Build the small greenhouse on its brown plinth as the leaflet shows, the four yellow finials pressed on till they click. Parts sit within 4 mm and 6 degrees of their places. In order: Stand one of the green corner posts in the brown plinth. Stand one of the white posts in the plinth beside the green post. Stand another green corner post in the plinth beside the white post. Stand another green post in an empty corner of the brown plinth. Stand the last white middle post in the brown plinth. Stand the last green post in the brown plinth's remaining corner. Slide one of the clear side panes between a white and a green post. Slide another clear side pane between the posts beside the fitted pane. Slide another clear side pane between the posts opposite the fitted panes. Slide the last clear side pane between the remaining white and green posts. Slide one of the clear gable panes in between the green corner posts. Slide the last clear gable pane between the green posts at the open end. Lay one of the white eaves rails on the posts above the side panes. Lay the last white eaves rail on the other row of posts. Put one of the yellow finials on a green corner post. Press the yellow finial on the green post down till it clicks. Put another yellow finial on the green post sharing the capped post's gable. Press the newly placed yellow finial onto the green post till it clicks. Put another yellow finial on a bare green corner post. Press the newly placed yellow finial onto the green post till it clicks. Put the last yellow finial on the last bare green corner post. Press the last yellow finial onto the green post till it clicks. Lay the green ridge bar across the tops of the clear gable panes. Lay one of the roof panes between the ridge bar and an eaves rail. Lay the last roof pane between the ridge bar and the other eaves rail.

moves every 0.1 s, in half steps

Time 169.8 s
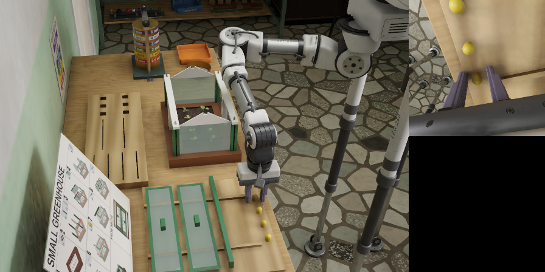C538 R540749496499600499401499485032e525670584

hold
hold
hold
hold
hold
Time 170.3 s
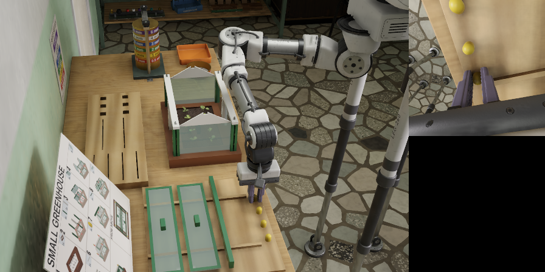C538 R540749496499600499401499485015e525670584

R500476500e501482501
R500448500e503466503
R500416500e505450506
R500398500
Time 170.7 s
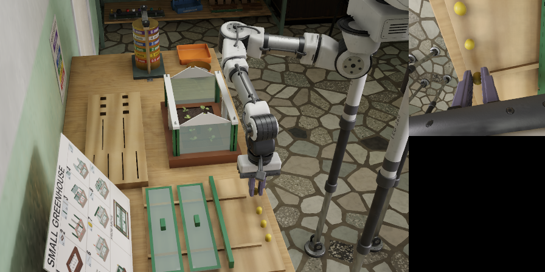C538 R540740496499600499401498485015e525664585

R500386503
R495384507e512444516
R486390524e516446532
R473402544e521454552
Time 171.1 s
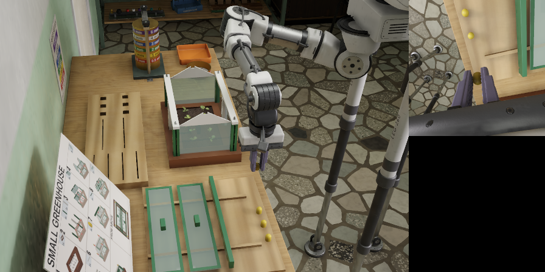C538 R539719497499600499401498485015e528653589

R458428569501498499500e525472572
R448452586503494500500e529486585
R442472597e532502590
R441480598e535506588
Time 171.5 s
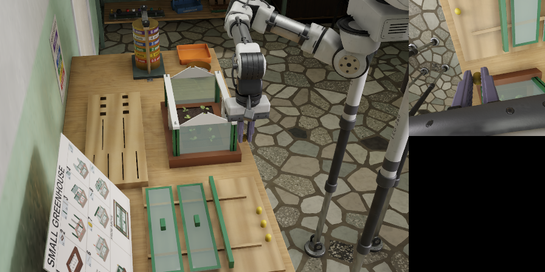C538 R529705514498600500402498482015e533650605

R439486599e539510587
R438486601500500500500e543508582
R438486601e544508574
R439486599e543506564
